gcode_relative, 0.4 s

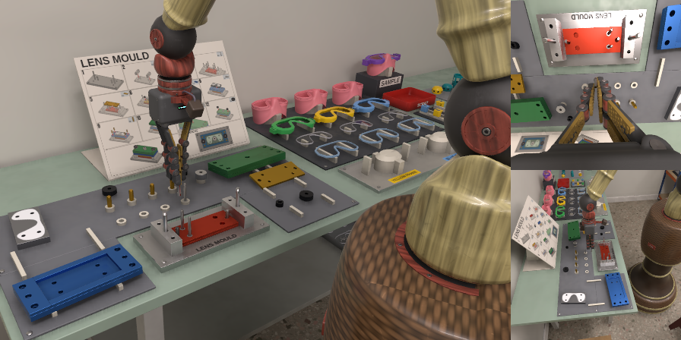R 575 -171 101, 1 0 -100, 51 86 0, 4. Base. Camera 108 604 573, 32 -83 -46, -93 -38 4

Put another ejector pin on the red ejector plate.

G91 G1 X-58.7 Y8.7 Z12.1 A0.0 B0.0 C0.0 S0.0
